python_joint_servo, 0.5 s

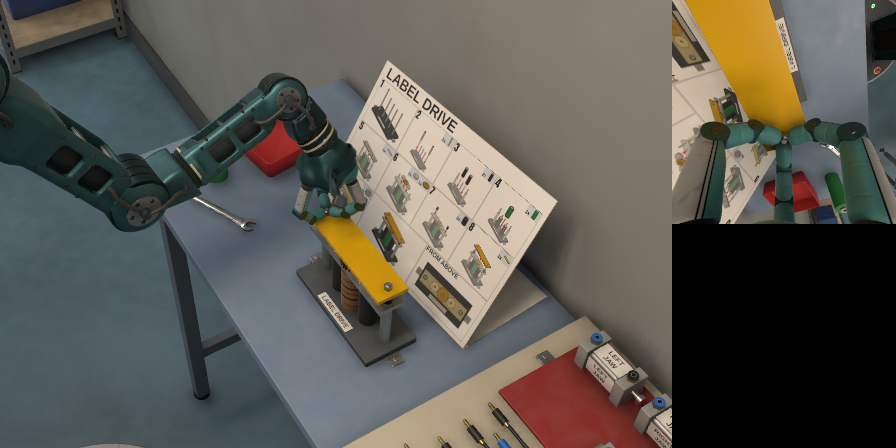R joints 0 24 86 -31 -84 -131, 548 -53 149, 0 0 -100, -61 79 0, 8, tips 0 -13 135, 11 7 135, -10 5 135. Torso joints 839. Base. Camera -37 -922 1263, 39 56 -74, 82 -57 1
arm.servo_j([-0.004, 0.413, 1.500, -0.537, -1.465, -2.290])
arm.gripper.move(0.008)
arm.move_thumb(0.000, -0.013, 0.135)
arm.move_index(0.011, 0.007, 0.135)
arm.move_middle(-0.010, 0.005, 0.135)
torso.move(0.839)
base.move(0.000, 0.000, 0.000)

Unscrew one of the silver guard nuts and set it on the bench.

arm.servo_j([0.079, 0.344, 1.602, -0.147, -1.265, -2.928])
arm.gripper.move(0.000)
arm.move_thumb(0.000, -0.001, 0.127)
arm.move_index(-0.005, -0.003, 0.122)
arm.move_middle(0.006, -0.003, 0.122)
